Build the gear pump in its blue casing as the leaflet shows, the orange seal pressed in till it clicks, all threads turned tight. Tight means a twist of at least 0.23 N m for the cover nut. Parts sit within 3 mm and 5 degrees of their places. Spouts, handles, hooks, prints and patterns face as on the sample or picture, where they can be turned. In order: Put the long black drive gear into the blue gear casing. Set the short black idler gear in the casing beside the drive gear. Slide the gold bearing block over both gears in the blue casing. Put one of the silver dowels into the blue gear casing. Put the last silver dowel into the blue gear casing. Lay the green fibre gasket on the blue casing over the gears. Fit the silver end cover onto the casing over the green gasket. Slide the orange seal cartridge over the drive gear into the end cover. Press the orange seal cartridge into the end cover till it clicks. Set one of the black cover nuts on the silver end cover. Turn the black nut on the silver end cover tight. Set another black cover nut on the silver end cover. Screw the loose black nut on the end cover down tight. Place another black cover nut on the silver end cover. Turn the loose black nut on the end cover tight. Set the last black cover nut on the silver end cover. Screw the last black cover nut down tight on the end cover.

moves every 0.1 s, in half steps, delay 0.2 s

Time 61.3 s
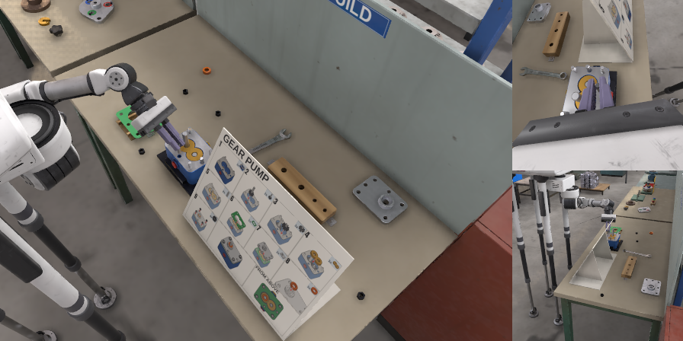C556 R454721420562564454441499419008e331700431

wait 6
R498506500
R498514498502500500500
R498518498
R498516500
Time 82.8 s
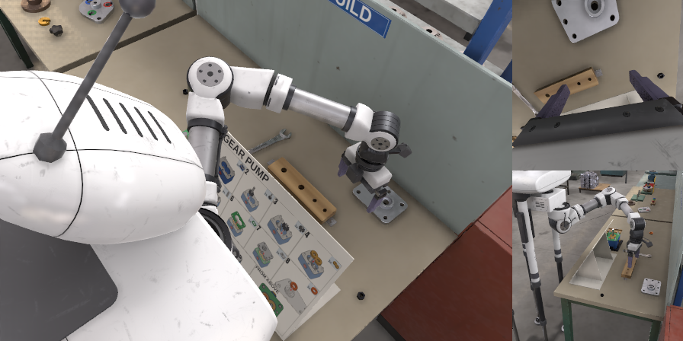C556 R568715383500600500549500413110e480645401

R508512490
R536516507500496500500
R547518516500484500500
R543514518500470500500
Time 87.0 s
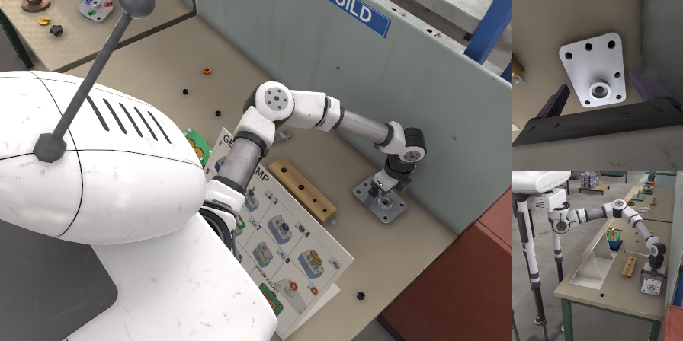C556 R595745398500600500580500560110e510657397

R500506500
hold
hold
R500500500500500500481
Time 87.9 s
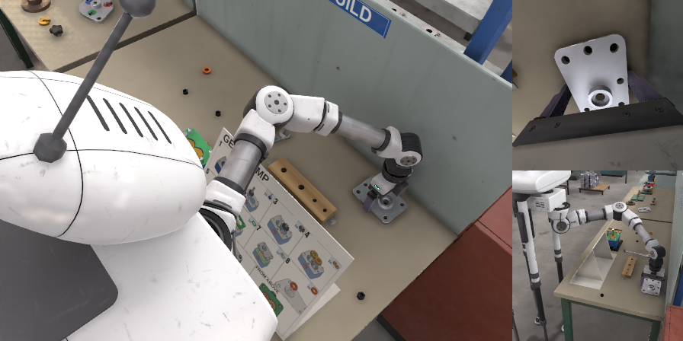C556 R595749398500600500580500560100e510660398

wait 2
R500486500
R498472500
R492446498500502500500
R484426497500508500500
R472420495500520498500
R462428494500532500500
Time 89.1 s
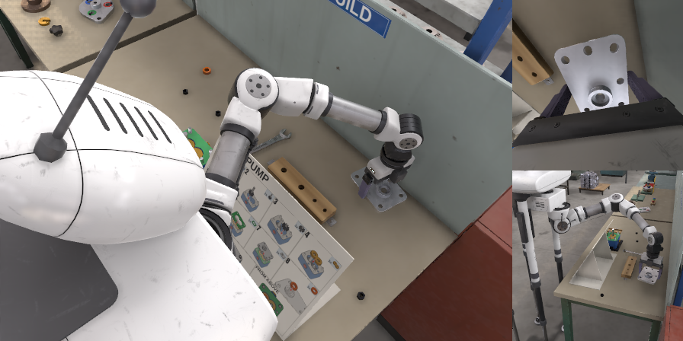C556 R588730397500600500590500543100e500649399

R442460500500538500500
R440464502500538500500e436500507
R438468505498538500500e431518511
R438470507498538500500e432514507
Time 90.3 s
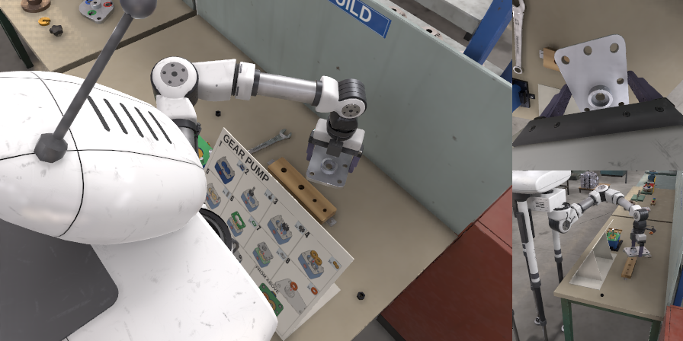C556 R553712402500600500594500467100e462645399

R469484563500538500500
R477486573500536500500
R487490580500524500500
R497494578
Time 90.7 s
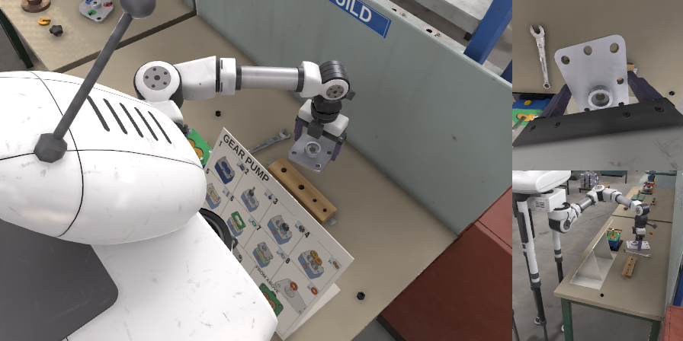C556 R543708414500600500580500440100e454647398

R503496562502504500500
R504496542
R505496518
hold
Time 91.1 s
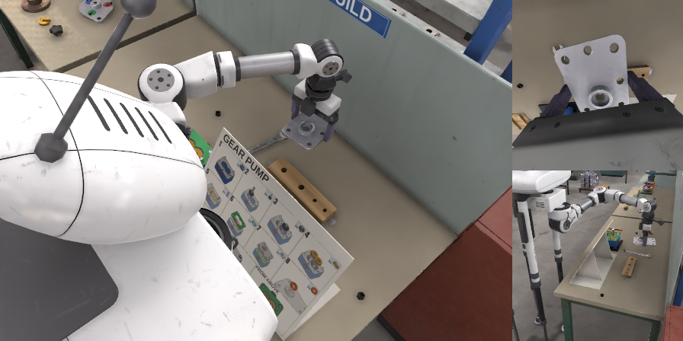C556 R541707429500600499573500432100e456649400

hold
hold
hold
hold
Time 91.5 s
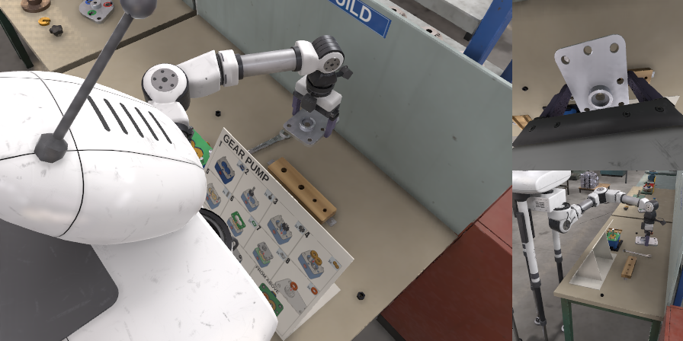C556 R542707431500600500573500431100e458649400

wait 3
B499501500
B495505500
B489511500
B483518500
B478524500
B473529500
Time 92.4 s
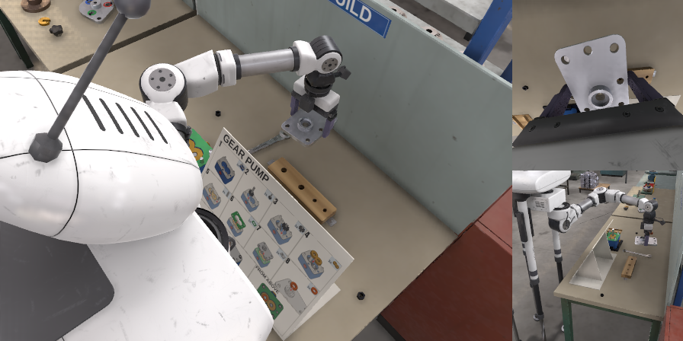C556 R541707432500600500573500431100e455649400

B469534500
B465538500
B462541500
B460542500
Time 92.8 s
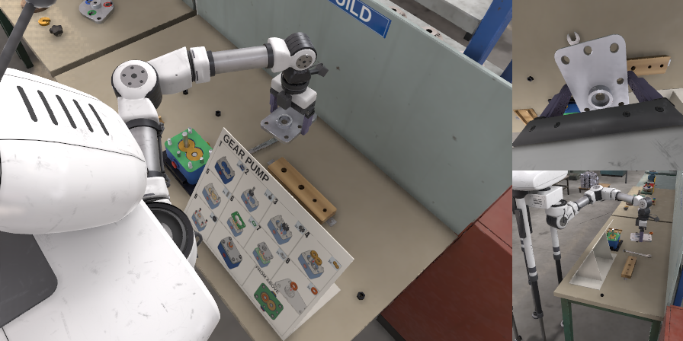C556 R525707434500600500573500431100e440649403

B459544500
B459544500
B459544501
B461542501
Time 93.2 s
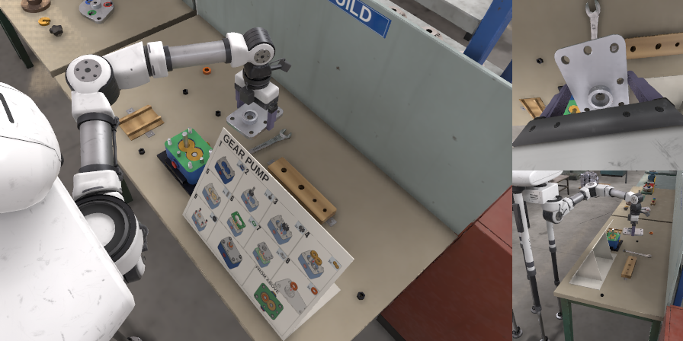C556 R501707437500600500573500431100e417649406

B463540500
B466537500
B469533500
B474528500
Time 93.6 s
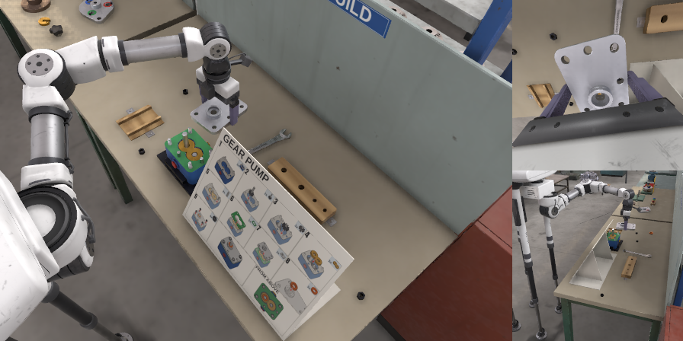C556 R477707441500600500573500432100e393649409

B479522500
B485517500
B490511500
hold
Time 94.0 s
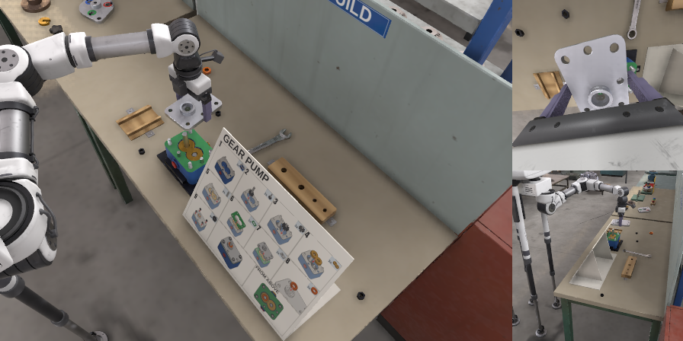C556 R462707443500600500573500431100e377649412

hold
hold
hold
hold
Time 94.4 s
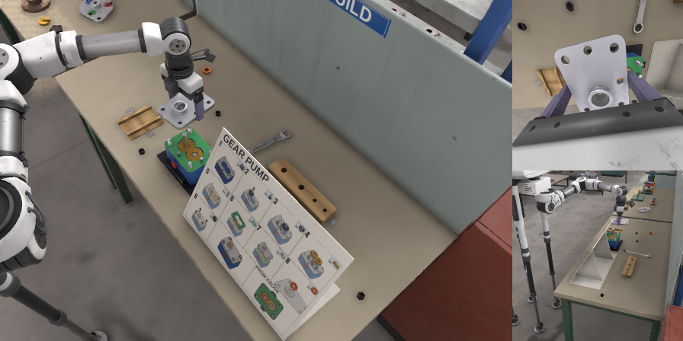C556 R457707444500600500573500431100e373649412

hold
hold
R502496496500506500500
R502494494500512500500
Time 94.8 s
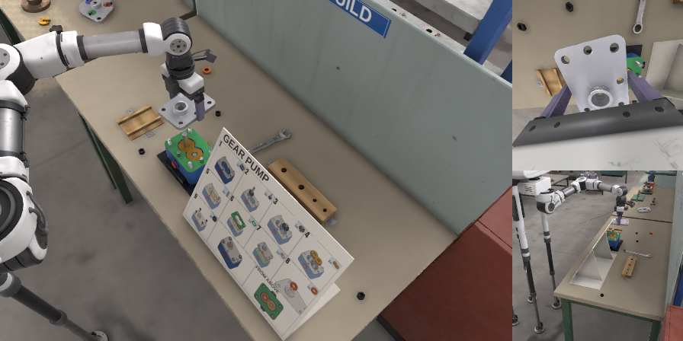C556 R458707444500600500573500432100e373649412

R502496492500522500500
R500498490500530500500
R498500488500536500500
R496500488500538498500
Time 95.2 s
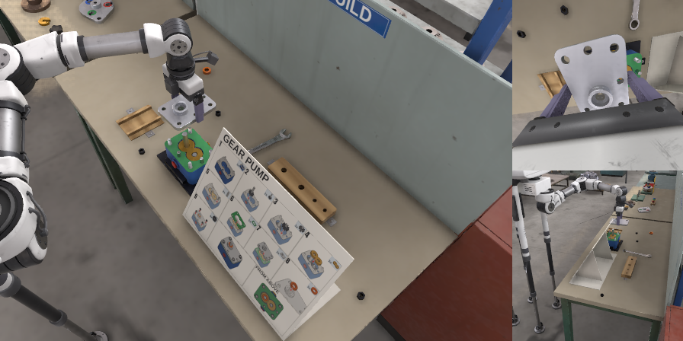C556 R458707443500600500567500426100e373650412

R496500488500538498500
R496500490500538500500
R498500490500538500500
R498500490500538500500
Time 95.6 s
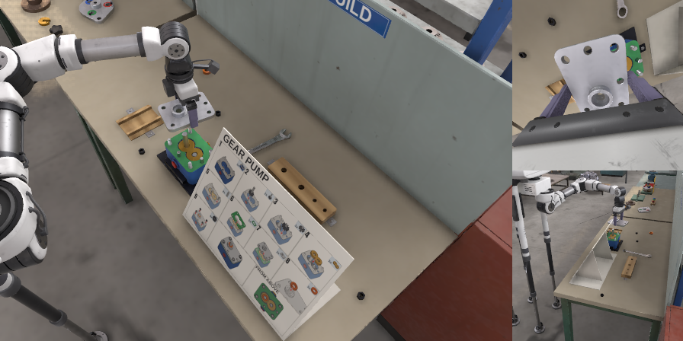C556 R457707441501600500545500411100e371651412

R496500488500538500500
R496500488500538500500
R496502490500538500500
R496502490500536500500
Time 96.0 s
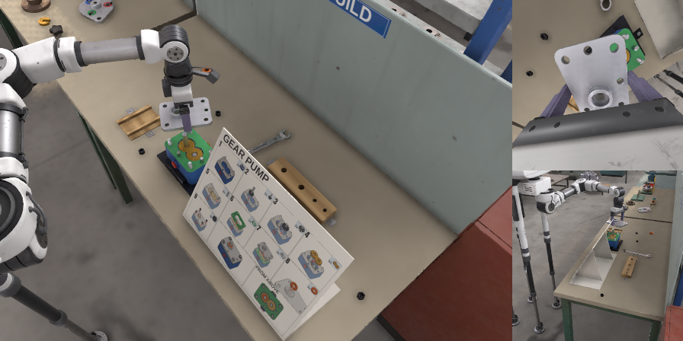C556 R457708438500600500516500401100e371652413

R496502490502536500500
R496502490502538500500
R496502492500538500500
R496504492500538500500
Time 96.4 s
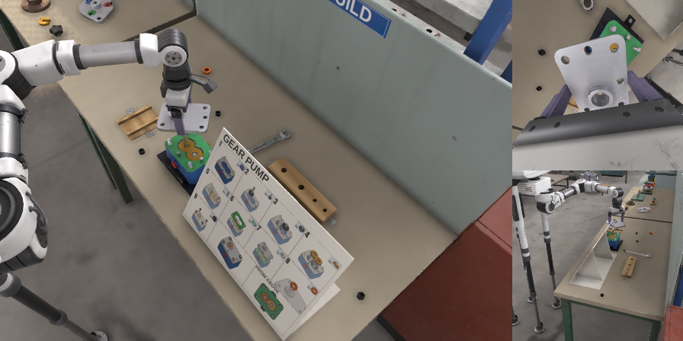C556 R456709436500600501490501401100e369654413

R496504492500538500500
R496504490500538500500
R496504492500538500500
R496506492500538500500
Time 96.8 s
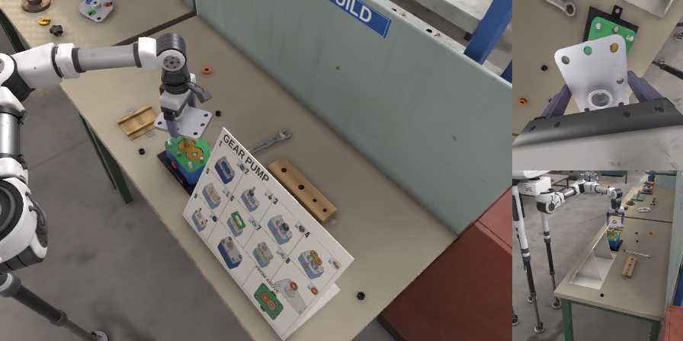C556 R456710435500600501463501407100e368656413

R496506494500538500500
R498506494500536500500
R498508494500536500500
R498508496500534500500
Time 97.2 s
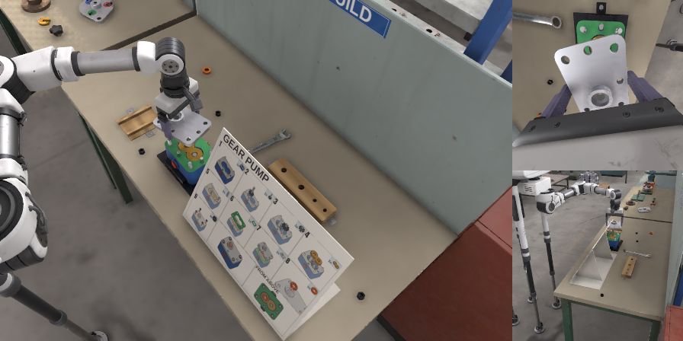C556 R455712433500600500439501421100e367658413

R498508498500526500500
R498508500502518500500
hold
R500500498
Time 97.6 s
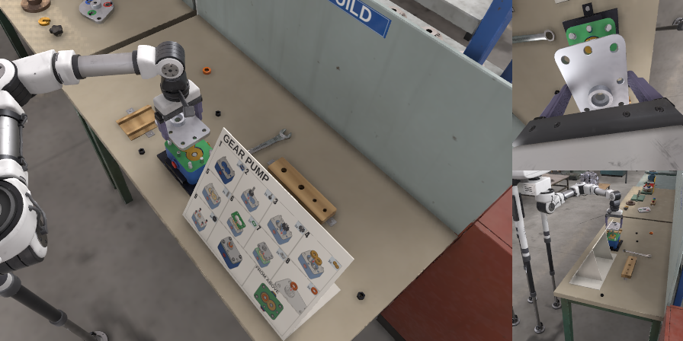C556 R455714432500600500425500434100e367660413

hold
hold
hold
hold
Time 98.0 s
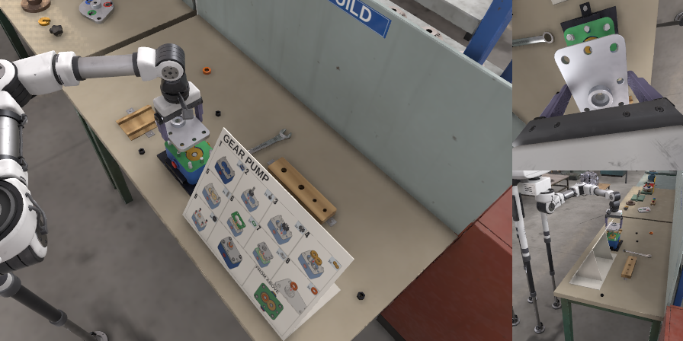C556 R455715432500600501422501437100e366660413

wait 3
R508498490
R517500479
R521506473
R517512475
R511518484
R504524494
